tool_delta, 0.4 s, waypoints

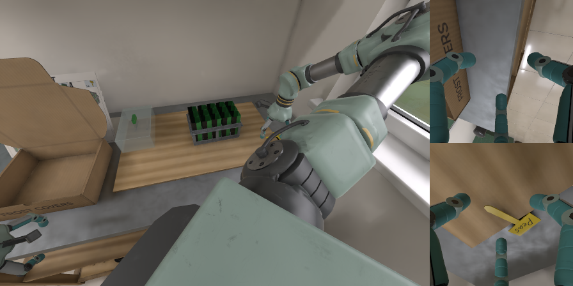R 254 495 513, -6 100 -1, 83 5 55, 83, tips 0 -52 146, 42 24 147, -42 24 147. L -474 472 77, -16 95 28, 72 31 -63, 75, tips 0 46 147, 39 -23 147, -39 -23 147. Base. Head -57 48. Camera 548, 0 74 67, 100 0 0

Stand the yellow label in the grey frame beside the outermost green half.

R489529493539511555509t500498500i504503500m495503500 L501500500500500500501t500500500i500500500m500500500 B500500500 E500500
